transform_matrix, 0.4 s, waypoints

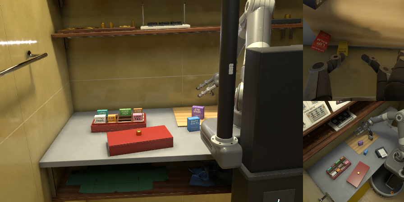R 702 -110 117, 53 -1 -85, 7 100 3, 49, tips 0 -37 176, 30 124 157, 0 35 178, -30 125 157. Camera -865 492 606, 95 -11 -31, -13 -99 -4
matrix: -0.846 0.071 0.528 0.702 0.077 0.997 -0.010 -0.110 -0.527 0.033 -0.849 0.117; gripper: 0.049; thumb: 0.000 -0.037 0.176; index: 0.030 0.124 0.157; middle: 0.000 0.035 0.178; ring: -0.030 0.125 0.157

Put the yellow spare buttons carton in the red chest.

matrix: -0.809 -0.022 0.588 0.738 0.003 0.999 0.043 -0.155 -0.588 0.036 -0.808 0.115; thumb: 0.000 -0.038 0.176; index: 0.030 0.124 0.158; middle: 0.000 0.034 0.178
